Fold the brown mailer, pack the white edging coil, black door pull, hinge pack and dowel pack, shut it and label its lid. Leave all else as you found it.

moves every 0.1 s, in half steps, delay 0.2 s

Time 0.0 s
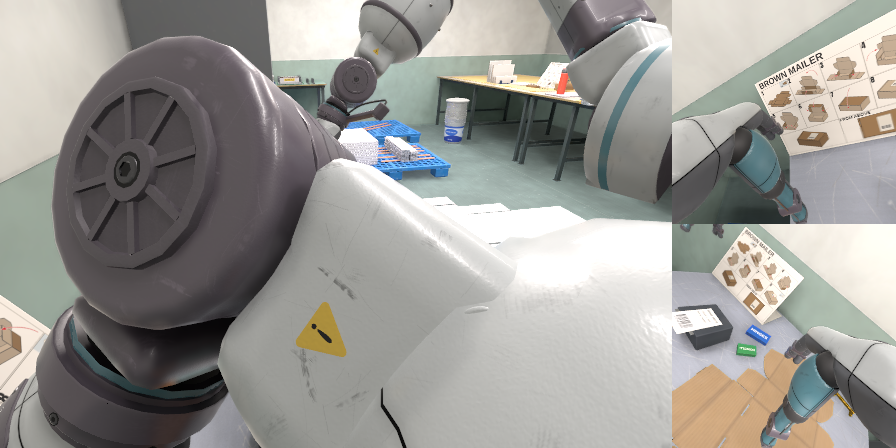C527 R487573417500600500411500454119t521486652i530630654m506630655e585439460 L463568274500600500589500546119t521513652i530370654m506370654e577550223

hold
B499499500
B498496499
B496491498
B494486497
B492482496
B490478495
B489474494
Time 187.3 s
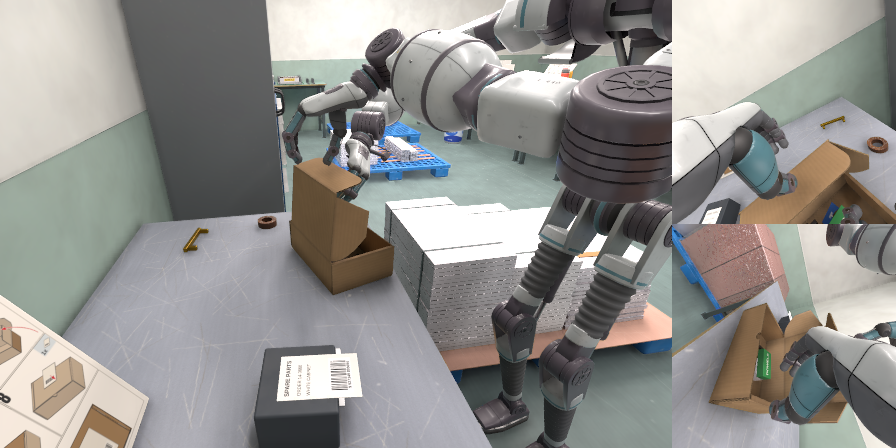C527 R503593476440576475517482403055t522520653i530595655m506596655e581511606 L490553446477597504595522522049t521476653i530407655m506407654e580523346

R495490563493506483500e533480523 L529496434518504505500
R489486569493508480500 L533500418521506507500
R481480565491510475500 L537506404525508509500
R473482542489512469500 L540512394529508509500e632518401
R462484520489514466500 L539526396532508508500e640516406
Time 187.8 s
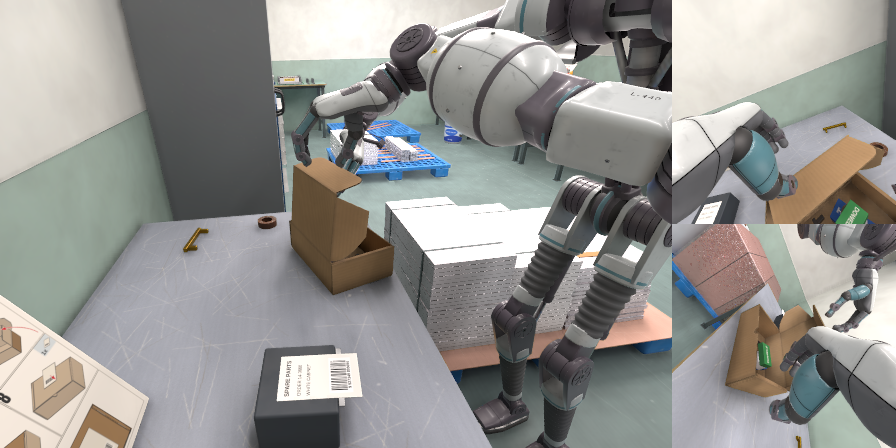C527 R502590492450582473510475404055t522520653i530595655m506596655e588503612 L497550431473594519595523521052t521478653i530406655m506406654e597527327

R453486506488514464500 L529552409534510509500e638524427
R447486501489514462500 L515580431534510509500e618538455
R445484500489514462500 L500600459532510508500
R446486498489514462500 L490600481527508505500
R446488498488516464500 L489584494520504504500
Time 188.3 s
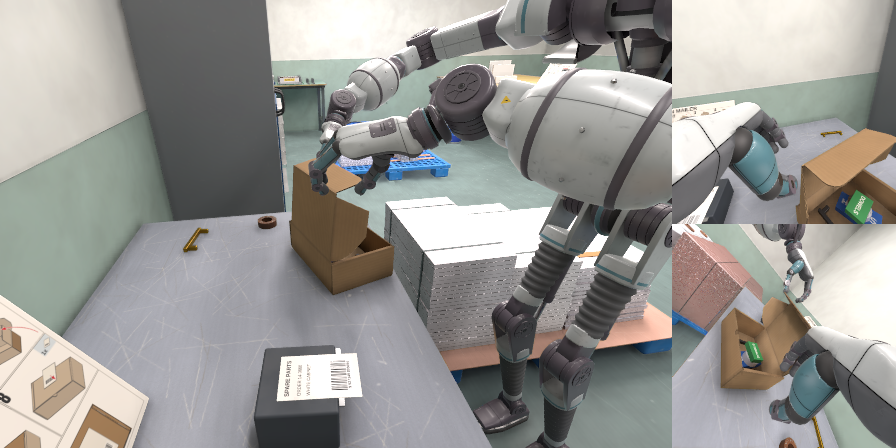C527 R493585498473591469490465407055t522520653i530595655m506596655e585505610 L505559408468583545595526520052t521478653i530406655m506406654e629533307

R446486498488516464500 L493554496512502502500
R450486500488514464500 L498528499
R452486496488514464500 L500508500502500501500
R454488488488516464500
R458490477487516466500
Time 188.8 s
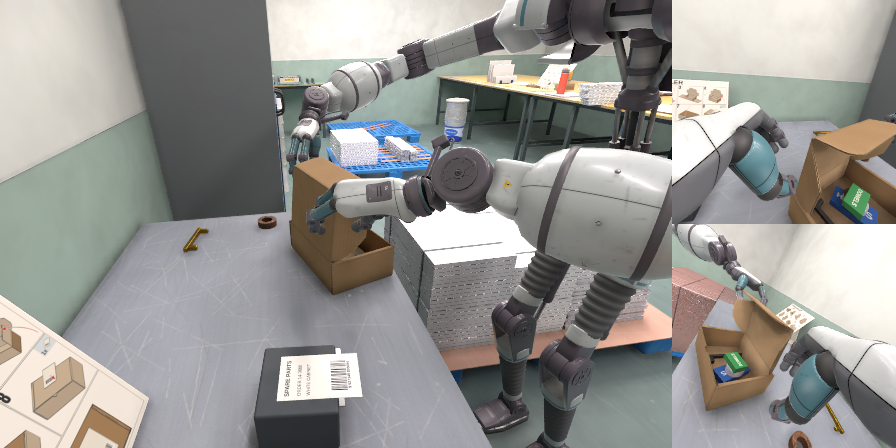C527 R481581497499592461467463413055t522520653i530595655m506596655e577513603 L503575406468574559595526520052t521478653i530406655m506406654e637542309

R463490459488518468500
R469492444488520468500
R474492435485522469500 L500500500
R477494437486522472500
R481494447488520475500
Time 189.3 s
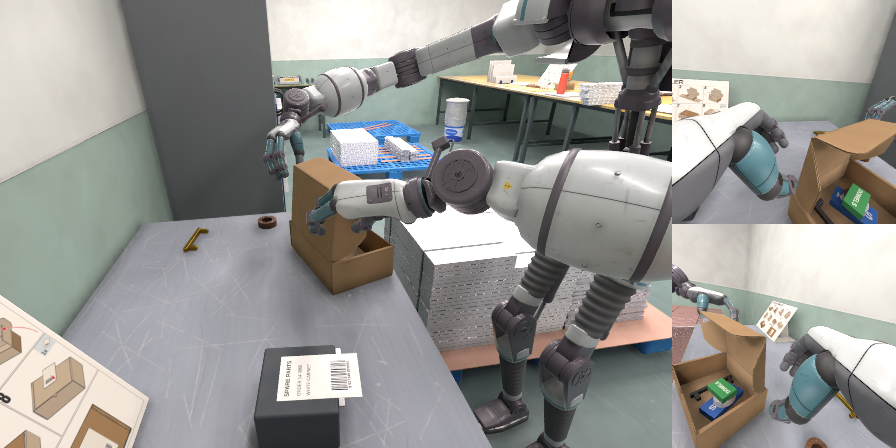C527 R472578490519585451446467422055t522520653i530595655m506596655e567519594 L503576406467574559594526520052t521478653i530406655m506406654e637542309

R486494458492514482500
R494498478494508490500
hold
hold
hold
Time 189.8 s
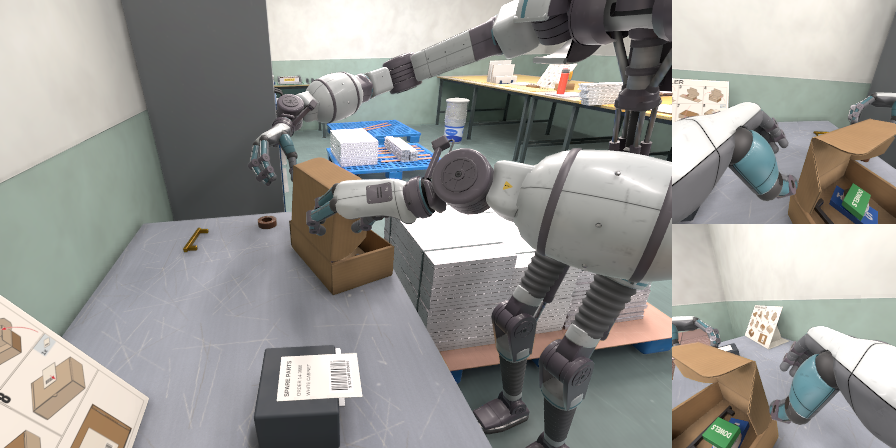C527 R468576476528575440429474435055t522520653i530595655m506596655e562523588 L503576406467574559594526520052t521478653i530406655m506406654e637542309

R518504492 L504502518
R536506483 L508506536e491516513
R554508472 L508508557500502500500
R558508468499500502500e516488520 L504506564499502502500
R557512472498496508500 L512510561495504509500
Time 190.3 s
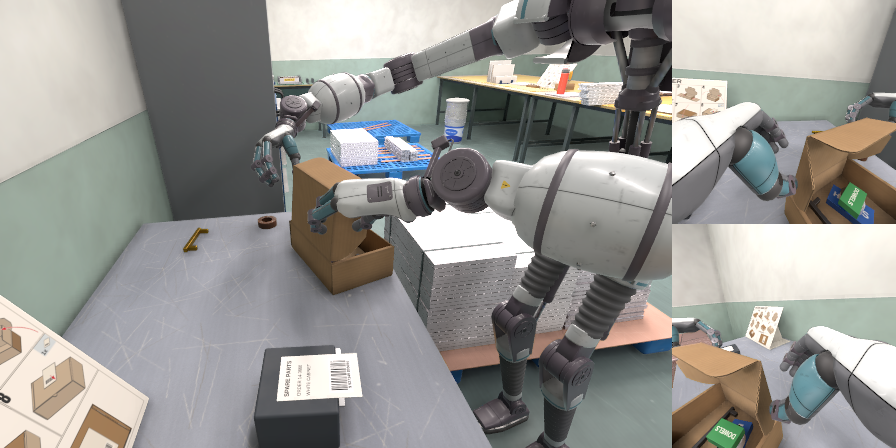C527 R471577474528574439428474435055t522520653i530595655m506596655e564523589 L504576409468574559595526520052t521478653i530406655m506406654e636544310

R553516481494494515500 L521516550490508518500
R551524498489490524500 L533526536487512525500
R549532511485486531500 L539532528484514530500t502501501
R543542521485484535500 L541542520483514532500
R538548523485484535500 L541548518481514531500
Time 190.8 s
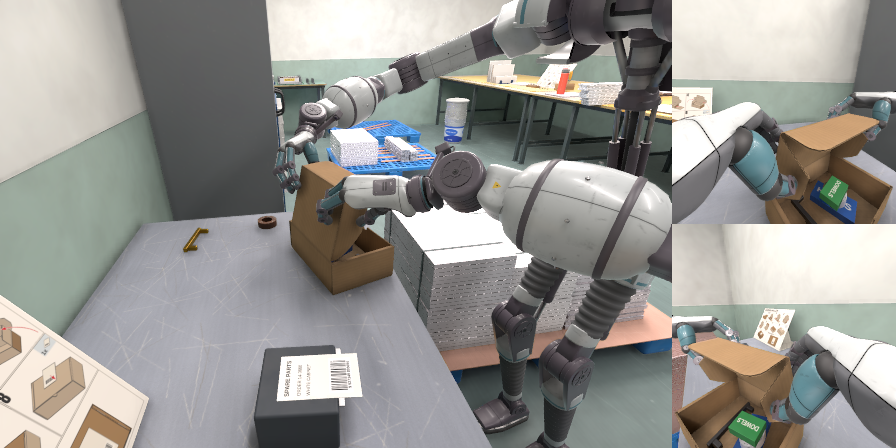C527 R485580469523575437434465434055t521520653i530596655m506596655e570524594 L507580422463574556592536513052t520478653i530406655m506406654e637553316

R529550523488486530500 L534548509483512527500
R522546519489488524500i500498499e542566489 L527544505486510522500
R512530511494492515500e529548489 L515530501492506514500
Ri500497500 L506514501t501499499
R497502501i499496500 Li500502499
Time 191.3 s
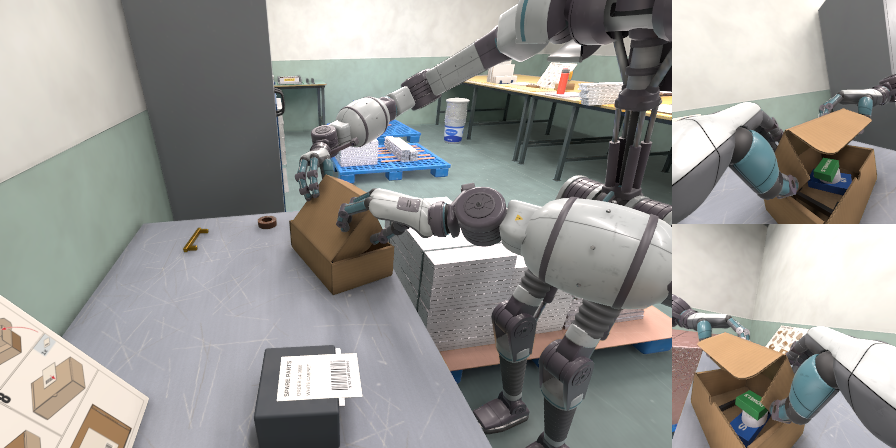C527 R493590474511572432453443432056t521520653i530598655m506596655e583539595 L515589426452572550582557497053t521479654i530405655m506406654e650565321

Rt501501500
Ri499496500 Lt501499500
Ri500496500
Ri500496500 Lt500497500
R492506498t501502500 Lt500494500i500503500m500502500
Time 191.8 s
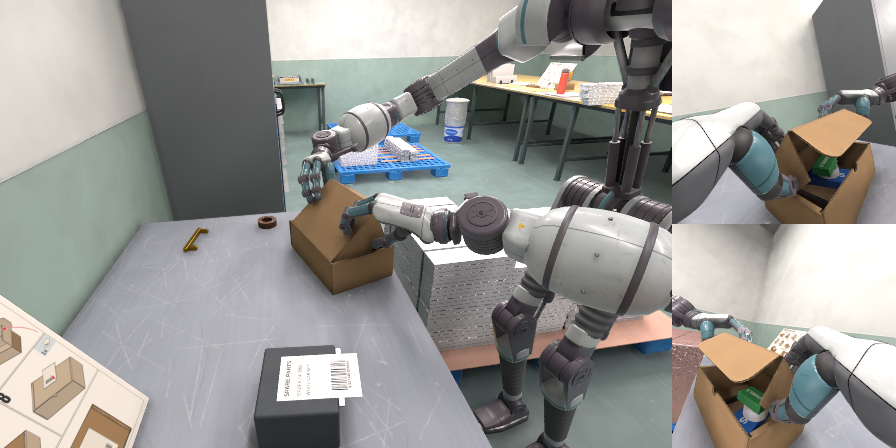C527 R493592475509571430458439433056t521520653i530597655m506596655e584542594 L517591426450571549579561494053t522479653i530405654m506406654e652567323

R484510496i500495499e495520484 L503498499498498499500t500492500i500505500
R484514496e497526480 L515492497496490498500t501494500i500504500
R490516497e502526483 L531484494496482500500i500504500m500502500
R498516499i500498500e505524487 L547474494494472499500t500499500i500503500m500503500e550532521
R503518499t499500500i500499500e507522488 L555468496492466498500t500505500i500499500m500499500e548538529
R501516498t498498500e505516491 L553460511486466497500t500506500i500498500m500496500
